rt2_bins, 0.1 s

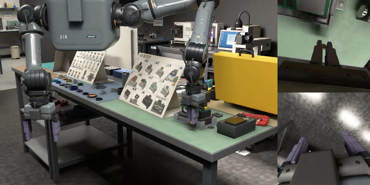R 511 -10 957, 0 0 -100, 0 -100 0, 94. L 218 525 933, 0 0 -100, 69 72 0, 13. Base. Camera 1501 492 1393, -96 -15 -26, -15 99 -2

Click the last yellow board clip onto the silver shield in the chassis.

0 128 128 128 128 128 128 0 115 127 141 128 128 127 255 128 128 128
